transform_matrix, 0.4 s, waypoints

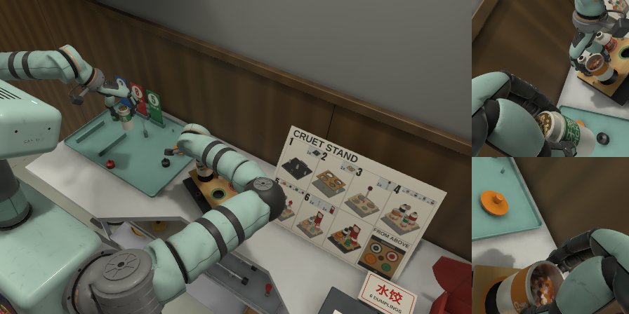R 543 -7 918, 0 -3 -100, 91 42 -1, 45, tips 13 9 105, 18 66 105, 3 67 105. L 439 177 1092, 0 0 -100, -82 58 0, 28, tips 13 -18 104, 17 -58 105, 3 -59 105. Base. Camera -38 -514 1765, 56 37 -74, 56 -83 0
right matrix: -0.424 0.906 0.002 0.543 0.905 0.423 -0.033 -0.007 -0.031 -0.012 -0.999 0.918; gripper: 0.045; thumb: 0.013 0.009 0.105; index: 0.018 0.066 0.105; middle: 0.003 0.067 0.105
left matrix: -0.577 -0.817 0.003 0.439 -0.817 0.577 0.000 0.177 -0.002 -0.002 -1.000 1.092; gripper: 0.028; thumb: 0.013 -0.018 0.104; index: 0.017 -0.058 0.105; middle: 0.003 -0.059 0.105
base: 0.000 0.000 0.000

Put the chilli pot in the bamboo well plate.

right matrix: -0.434 0.901 0.006 0.543 0.900 0.434 -0.031 -0.007 -0.030 -0.008 -1.000 0.910; gripper: 0.030; thumb: 0.014 0.031 0.101; index: 0.017 0.054 0.103; middle: 0.004 0.058 0.104
left matrix: -0.571 -0.821 0.005 0.440 -0.821 0.571 -0.003 0.176 0.000 -0.005 -1.000 1.092; gripper: 0.013; thumb: 0.014 -0.030 0.102; index: 0.017 -0.052 0.103; middle: 0.004 -0.055 0.104
